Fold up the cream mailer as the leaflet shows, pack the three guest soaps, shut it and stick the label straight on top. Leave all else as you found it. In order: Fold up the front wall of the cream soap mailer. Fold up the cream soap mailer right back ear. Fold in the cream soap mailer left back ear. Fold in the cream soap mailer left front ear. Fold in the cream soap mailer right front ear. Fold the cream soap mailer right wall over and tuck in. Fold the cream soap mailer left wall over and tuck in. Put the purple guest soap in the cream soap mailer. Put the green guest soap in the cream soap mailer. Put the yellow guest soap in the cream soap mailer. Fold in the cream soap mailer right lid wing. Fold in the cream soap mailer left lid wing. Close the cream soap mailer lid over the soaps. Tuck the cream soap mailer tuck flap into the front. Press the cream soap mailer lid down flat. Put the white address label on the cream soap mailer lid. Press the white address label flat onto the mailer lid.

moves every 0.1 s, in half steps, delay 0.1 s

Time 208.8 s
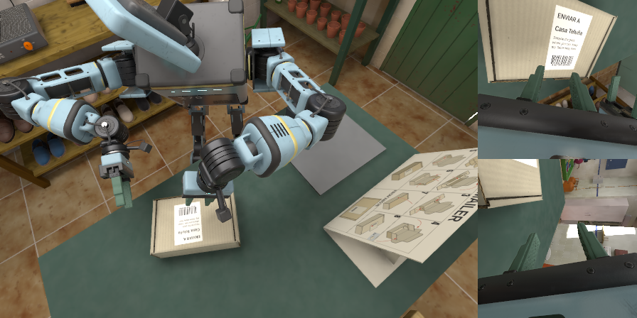C560 R414647303523531408523406474060e328618378 L464648306458591494410458488041e546621352

L596470507
L561482506
L520496501
hold
hold
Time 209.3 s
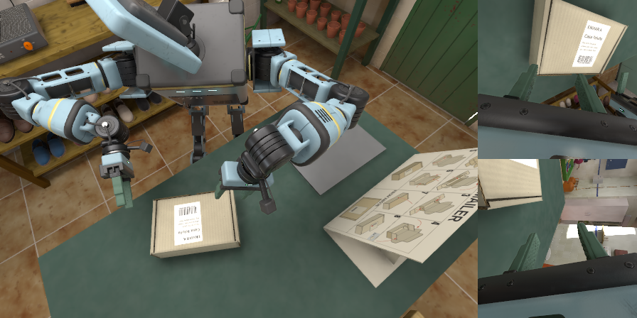C560 R414647303523531408523406474060e329618378 L484643307458591494410458488060e559621359

L500500500
hold
hold
R502500502 L500498500
hold
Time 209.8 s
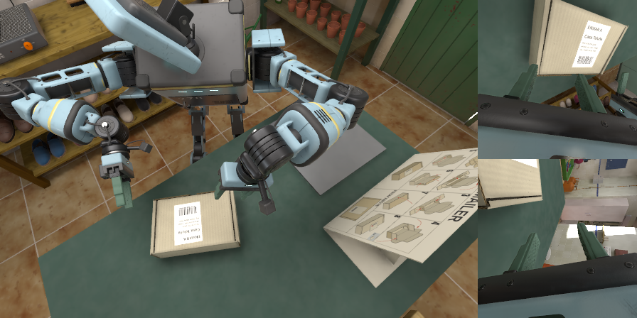C560 R414647303523531408523406474060e329618378 L483643307458591494410458488060e559621359

hold
hold
hold
hold
hold
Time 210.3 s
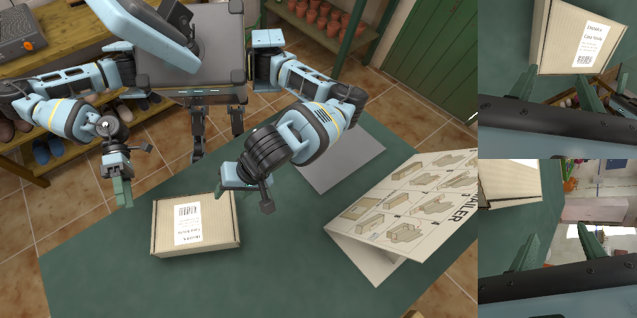C560 R414647303523531408523406474060e329618378 L483642307458591494410458488060e559621359

hold
hold
hold
